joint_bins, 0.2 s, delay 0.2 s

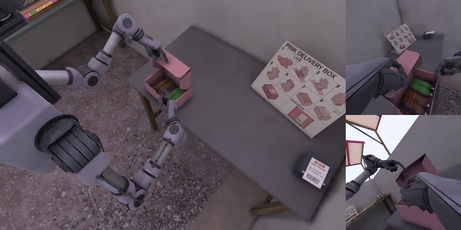R joints -8 19 107 105 -51 -13, 436 -114 944, -2 98 -20, 94 8 33, 0, tips 32 78 94, 26 110 121, 5 40 64, -11 37 59, -27 36 55. L joints 41 -6 76 -147 99 153, 569 -3 1040, -25 -21 -95, -67 74 1, 0, tips 33 -78 95, 26 -109 122, 5 -40 64, -11 -37 59, -27 -36 55. Torso joints 482. Base. Camera 89 -558 1810, 33 33 -88, 62 -79 -6

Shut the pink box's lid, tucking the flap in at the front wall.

144 141 101 142 101 138 0 128 128 128 128 128 128 128 128 128 128 128 128 128 128 128 128 128 128 128 128 128 0 128 128 128 128 128 128 128 128 128 128 128 128 128 128 128 128 128 128 128
